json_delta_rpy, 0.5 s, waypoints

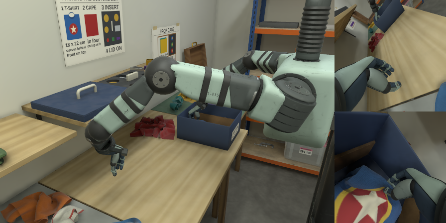R 560 -407 53, -20 1 -98, 98 2 -20, 0, tips 13 35 103, 18 47 105, 3 48 105, -10 43 103. L 558 277 161, -2 9 -100, -27 96 9, 30, tips 13 -18 104, 17 -61 106, 4 -61 105, -11 -61 103. Base. Camera 38 841 693, 45 -80 -39, -87 -49 0

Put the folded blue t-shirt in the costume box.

{"right": {"position": {"x": 2.1, "y": 0.0, "z": -5.6}, "rotation": {"roll": -0.1, "pitch": -1.8, "yaw": -0.3}, "thumb": {"thumb_x": 1.8, "thumb_y": 16.6, "thumb_z": -7.3}, "index": {"index_x": -1.1, "index_y": -11.0, "index_z": -4.2}, "middle": {"middle_x": 0.3, "middle_y": -6.4, "middle_z": -3.0}, "ring": {"ring_x": 0.1, "ring_y": 0.2, "ring_z": -0.3}}, "left": {"position": {"x": 0.0, "y": 0.1, "z": -0.1}, "rotation": {"roll": 0.0, "pitch": 0.1, "yaw": -0.1}, "thumb": {"thumb_x": -0.1, "thumb_y": -0.1, "thumb_z": 0.0}, "index": {"index_x": 0.0, "index_y": -0.3, "index_z": 0.1}}, "base": {"forward": -0.2, "left": 0.0, "turn_left": 0.0}}
